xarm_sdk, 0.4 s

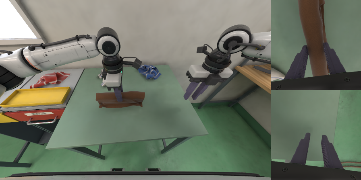R 420 -270 962, 0 0 -100, -2 -100 0, 29. L 435 76 954, 5 0 -100, -100 -2 -5, 40. Base. Head 0 48. Camera 149 0 1313, 67 0 -74, 0 -100 0
right.set_servo_cartesian([420.3, -269.6, 961.7, -179.7, -0.1, -1.0])
right.set_gripper_position(194)
left.set_servo_cartesian([435.4, 76.2, 954.5, -176.9, 0.0, -88.6])
left.set_gripper_position(264)
base.move(0.0, 0.0, 0.0)
head.move(-0.1, 48.1)

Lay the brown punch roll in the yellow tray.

right.set_servo_cartesian([420.0, -269.5, 962.3, -179.8, -0.1, -1.1])
left.set_servo_cartesian([461.3, 156.6, 965.4, -174.5, 0.3, -87.8])
left.set_gripper_position(200)
base.move(-0.1, 0.0, 0.0)
